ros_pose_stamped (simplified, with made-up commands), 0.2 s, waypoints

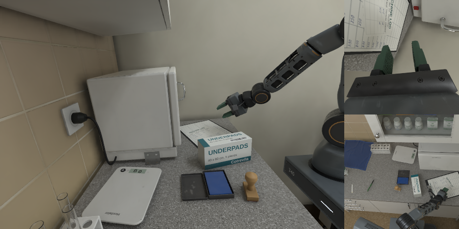R 398 -271 1024, 73 -46 -50, 50 -14 86, 40. Camera 611 549 1292, 4 -95 -31, -100 -2 -9
pose: {position: {x: 0.3977, y: -0.2715, z: 1.0244}, orientation: {x: 0.725, y: 0.475, z: 0.209, w: 0.453}}
gripper: {position: 0.0400}

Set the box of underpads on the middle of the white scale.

pose: {position: {x: 0.4041, y: -0.2229, z: 1.0431}, orientation: {x: 0.793, y: 0.391, z: 0.245, w: 0.398}}
gripper: {position: 0.0800}
